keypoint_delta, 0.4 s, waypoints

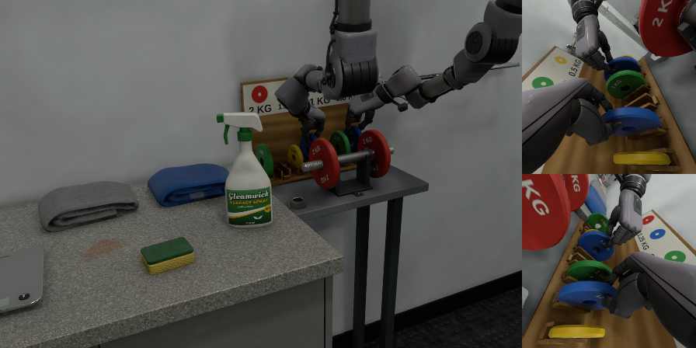R 281 427 1444, -19 91 36, -98 -17 -9, 0, tips 13 36 123, 22 60 124, 5 44 65, -12 42 57, -27 38 53. L 133 427 1382, -13 91 39, -75 17 -64, 1, tips 13 -35 123, 21 -59 124, 5 -44 65, -12 -41 58, -27 -38 53. Base. Camera 529, -2 36 93, 100 5 0

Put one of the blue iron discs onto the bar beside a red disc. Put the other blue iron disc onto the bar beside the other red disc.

R499494499507501500498500500t508538478i497462475m500501498r500501499l500501499 L501494500503500501496501495t508461478i497539475m500500497r500498498l500500499 B500500500
